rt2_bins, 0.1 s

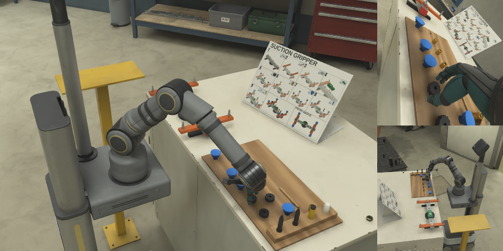R 386 -285 937, 0 0 -100, 76 65 0, 40, tips 13 13 105, 20 66 106, 5 66 105. Base. Camera -215 -1050 1885, 35 74 -57, 90 -43 1

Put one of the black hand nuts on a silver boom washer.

0 128 128 127 128 128 128 127 128 128 128 128 128 128 128 128 128 128 128 128
